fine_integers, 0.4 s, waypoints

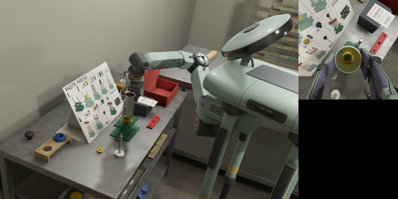R 641 64 996, 34 -25 -91, -57 -82 1, 54. Base. Camera -199 1006 1654, 54 -71 -46, -74 -65 13
64057,6361,99640,28074,-8789,6171,5398,0,0,0

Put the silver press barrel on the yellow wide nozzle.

63973,6450,99169,28068,-8849,6113,4342,-1,-13,-1
